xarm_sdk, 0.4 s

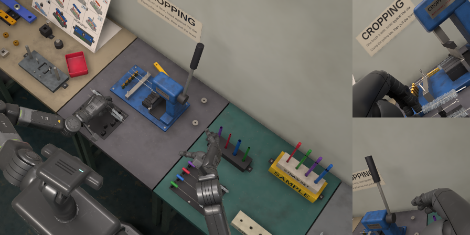R 443 -124 388, 17 82 -55, 98 -17 5, 96, tips 15 -12 123, 21 106 124, 4 106 125, -13 107 122, -28 104 102. L 471 328 62, 58 1 -81, -81 -1 -58, 0, tips 15 -39 124, 24 -52 125, 6 -54 125, -10 -40 63, -22 -39 57. Base. Camera -132 -425 1799, 38 26 -89, 63 -78 5
right.set_servo_cartesian([442.7, -124.3, 388.0, 174.5, -56.8, 84.8])
right.set_gripper_position(850)
right.move_thumb(14.9, -12.0, 123.1)
right.move_index(21.1, 105.6, 124.2)
right.move_middle(3.9, 106.3, 125.3)
right.move_ring(-12.5, 106.7, 121.6)
right.move_little(-28.1, 104.4, 102.2)
left.set_servo_cartesian([470.9, 328.1, 62.2, -144.4, 0.3, -89.2])
left.set_gripper_position(0)
left.move_thumb(15.3, -38.6, 124.2)
left.move_index(24.1, -52.1, 125.2)
left.move_middle(6.4, -54.0, 124.8)
left.move_ring(-9.9, -40.5, 62.7)
left.move_little(-21.6, -39.3, 56.6)
base.move(0.0, 0.0, 0.0)

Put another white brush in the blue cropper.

right.set_servo_cartesian([443.9, -124.4, 387.5, 174.5, -56.7, 84.8])
left.set_servo_cartesian([556.9, 313.4, 81.0, -144.2, 0.3, -89.3])
left.set_gripper_position(4)
left.move_thumb(15.1, -40.9, 124.3)
left.move_index(23.5, -51.0, 125.3)
left.move_middle(6.3, -52.6, 124.3)
left.move_ring(-9.9, -40.6, 62.6)
left.move_little(-21.2, -39.3, 56.9)
